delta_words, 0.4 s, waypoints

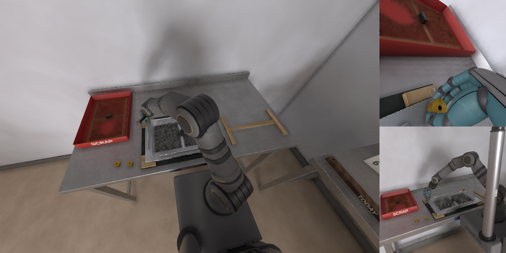R -252 590 467, -1 100 0, -65 0 76, 19, tips 14 24 104, 20 54 105, 5 56 105. Base. Head -12 54. Camera 629, 0 81 58, 100 0 0

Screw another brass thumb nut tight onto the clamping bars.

R left 4 up 1 away 2 tipaway 0 close 15t499505499i499497499m500496499 B500500500 E499500
